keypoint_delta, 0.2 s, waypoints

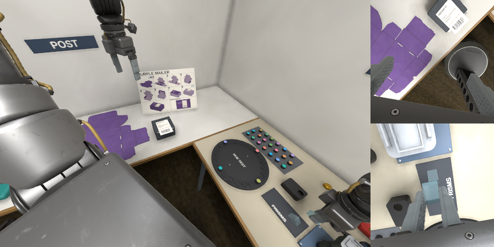R 424 488 80, 0 100 1, -90 0 -43, 21. L -228 195 493, 0 100 0, 80 0 -60, 110. Base. Head 37 44. Camera 1464, 0 69 72, 100 0 0

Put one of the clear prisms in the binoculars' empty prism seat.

R521464463482500488520500506 L500500500 B500500500
